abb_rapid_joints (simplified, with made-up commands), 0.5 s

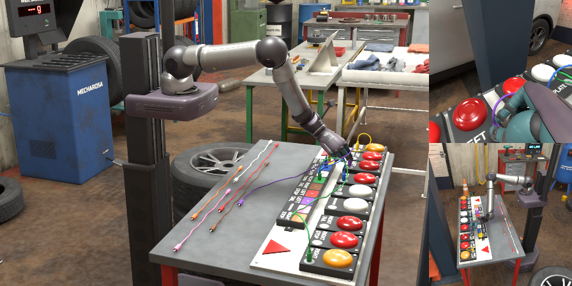R joints 6 81 42 93 39 -61 2, 636 199 77, 47 40 -79, 64 -77 0, 0, tips 15 34 125, 17 53 126, 6 44 74, -10 40 66, -21 39 59. Torso joints 878. Base. Camera 877 -1640 764, -37 87 -33, 92 38 -2
MoveAbsJ [5.9,80.7,42.3,92.6,38.6,-61.3,2.3], v10, fine, tool0;
g_MoveTo 0.0;
Set_thumb [15.3,34.5,125.0];
Set_index [16.8,53.0,126.0];
Set_middle [6.3,43.7,73.9];
Set_ring [-9.7,40.4,65.8];
Set_little [-21.0,39.1,59.4];
Set_torso [877.6];
Set_base [0.0,0.0,0.0];

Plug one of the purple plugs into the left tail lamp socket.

MoveAbsJ [4.6,82.1,41.2,92.0,37.2,-63.3,3.4], v20, fine, tool0;
Set_thumb [16.3,48.3,121.6];
Set_index [18.6,40.7,121.9];
Set_middle [6.3,43.7,68.6];
Set_ring [-9.7,40.3,60.6];
Set_little [-20.3,39.1,54.9];
Set_base [-0.2,0.1,0.0];
